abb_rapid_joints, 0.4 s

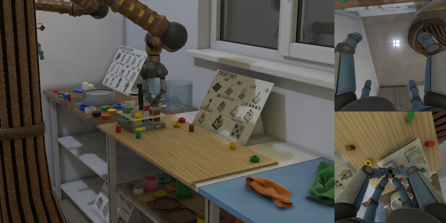R joints 31 58 -104 103 55 -86 -27, 550 -8 154, 0 -1 -100, -25 97 -1, 24, tips 0 -22 179, 22 0 179, 0 22 179, -21 -1 179. L joints 21 68 101 130 -66 -96 -20, 111 655 309, 0 0 -100, 66 -75 0, 195, tips 0 110 179, 110 0 179, 0 -110 179, -110 0 179. Torso joints 561. Base. Camera -548 -2062 698, 48 84 -25, 87 -49 0
T_ROB_R: MoveAbsJ [31.1,58.2,-103.9,103.2,55.4,-85.6,-27.2], vmax, fine, tool0;
T_ROB_R: g_MoveTo 24.2;
T_ROB_R: Set_thumb [0.0,-21.7,178.9];
T_ROB_R: Set_index [21.9,0.3,178.8];
T_ROB_R: Set_middle [-0.5,22.1,178.6];
T_ROB_R: Set_ring [-21.3,-0.5,178.7];
T_ROB_L: MoveAbsJ [20.5,67.9,100.7,130.5,-66.0,-96.5,-20.5], vmax, fine, tool0;
T_ROB_L: g_MoveTo 195.4;
T_ROB_L: Set_thumb [0.0,109.7,178.9];
T_ROB_L: Set_index [109.7,0.0,178.9];
T_ROB_L: Set_middle [0.0,-109.8,178.8];
T_ROB_L: Set_ring [-109.8,0.0,178.8];
Set_torso [561.1];
Set_base [0.0,0.0,0.0];

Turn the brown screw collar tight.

T_ROB_R: MoveAbsJ [32.2,54.5,-101.8,102.9,52.4,-88.0,-11.7], vmax, fine, tool0;
T_ROB_R: g_MoveTo 23.8;
T_ROB_R: Set_thumb [0.0,-21.3,178.9];
T_ROB_R: Set_index [21.9,-0.4,179.1];
T_ROB_R: Set_middle [0.4,22.1,178.6];
T_ROB_R: Set_ring [-21.2,-0.4,179.4];
T_ROB_L: MoveAbsJ [20.5,68.0,100.5,130.6,-66.2,-96.6,-20.5], vmax, fine, tool0;
Set_torso [559.3];
